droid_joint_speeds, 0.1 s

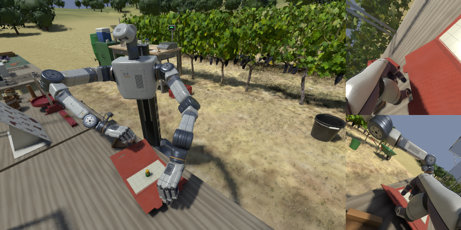R joints 103 25 -127 97 43 16 50, 533 71 67, 9 49 -87, 16 85 50, 16, tips 15 25 124, 15 69 125, 7 44 74, -10 40 66, -21 39 60. L joints 65 27 -42 48 59 -52 -39, 805 292 43, 30 17 -94, -77 62 -14, 8, tips 15 -31 124, 15 -63 126, 6 -44 74, -10 -40 66, -21 -39 60. Torso joints 594. Base. Camera 1127 349 612, -84 -8 -53, -7 100 -5

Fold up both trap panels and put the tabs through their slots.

[0.04, -0.07, -0.05, -0.06, 0.01, 0.03, 0.08, 0.82, 0.000, 0.000, 0.000, 0.000, 0.000, 0.000, 0.000, 0.000, 0.000, 0.000, 0.000, 0.000, 0.000, 0.000, 0.000, -0.08, 0.06, -0.01, 0.21, -0.06, -0.02, 0.15, 0.92, 0.000, 0.000, 0.000, 0.000, 0.000, 0.000, 0.000, 0.000, 0.000, 0.000, 0.000, 0.000, 0.000, 0.000, 0.000, 0.000, 0.000, 0.000, 0.00]
